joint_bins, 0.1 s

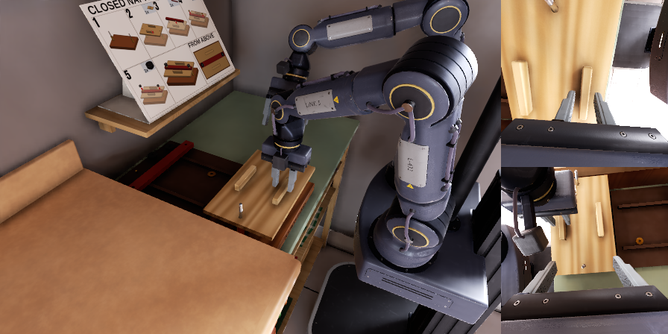R joints -68 37 -55 90 38 69 -84, 431 49 215, 1 43 -90, 100 -2 0, 95. L joints -7 13 9 115 -25 60 -61, 373 172 122, 0 0 -100, -100 2 0, 32. Torso joints 437. Base. Camera 161 797 680, 35 -71 -61, -89 -45 1

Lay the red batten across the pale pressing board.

128 128 128 128 128 128 128 220 127 126 129 126 129 132 127 73 128 128 128 128
